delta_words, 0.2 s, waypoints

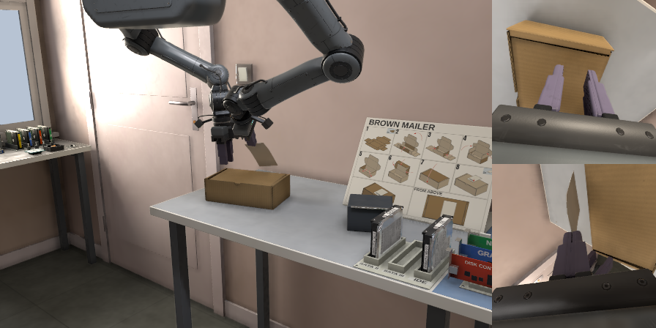R 9 309 1520, 19 74 65, -32 67 -67, 0. L -80 381 1575, 6 100 0, 43 -2 90, 30. Base. Camera 1307, -1 25 97, 100 3 0

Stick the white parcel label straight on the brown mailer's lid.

R left 5 down 5 near 5 tipaway 2 ccw 5 tipleft 5 L right 0 tipaway 0 B500500500
